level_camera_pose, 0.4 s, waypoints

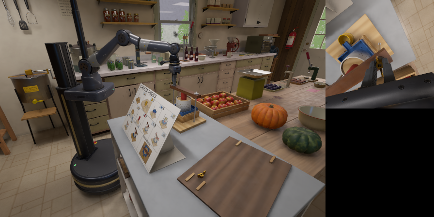R 75 308 1051, 0 100 0, -26 0 97, 16. Base. Camera 541, -1 43 90, 100 1 0
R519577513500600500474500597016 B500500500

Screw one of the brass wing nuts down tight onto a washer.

R519577513500600500563500578011
